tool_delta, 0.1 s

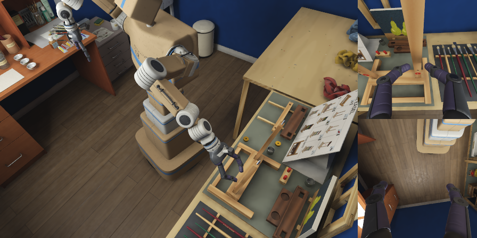R -571 768 1083, 0 100 0, 63 0 -78, 126, tips 0 -74 146, 0 74 147. L 170 873 400, 59 67 -45, -60 0 -80, 31, tips 0 24 146, 0 -23 146. Base. Camera 1100, -5 79 62, 100 6 0

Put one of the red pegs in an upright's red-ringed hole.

R500500500 L499500484500500500501t500501500i500499500 B500500500
